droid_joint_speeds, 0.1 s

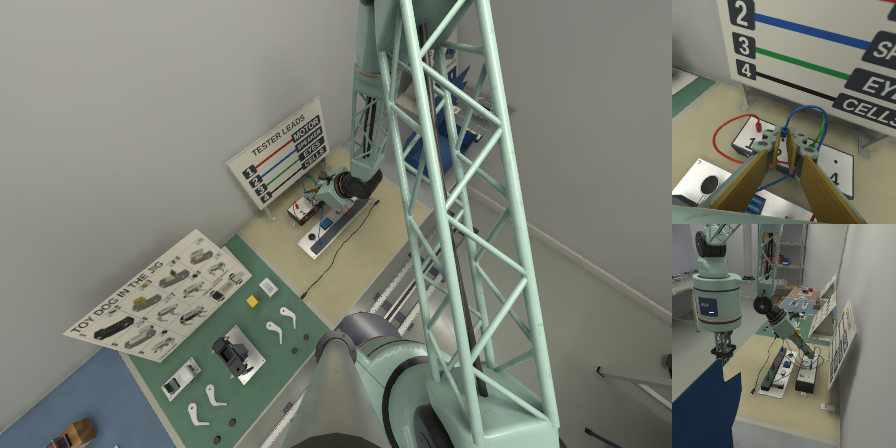R joints -52 61 127 -46 -47 -9, 322 670 117, -17 65 -74, 97 26 0, 12. Torso joints 335. Base. Head 42 66. Camera 24 250 940, 30 27 -91, 67 -74 0

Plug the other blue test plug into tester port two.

[0.01, 0.07, -0.02, 0.03, -0.04, -0.06, 1.00, 0.000, 0.000, 0.000, 0.00, 0.00, 0.00]
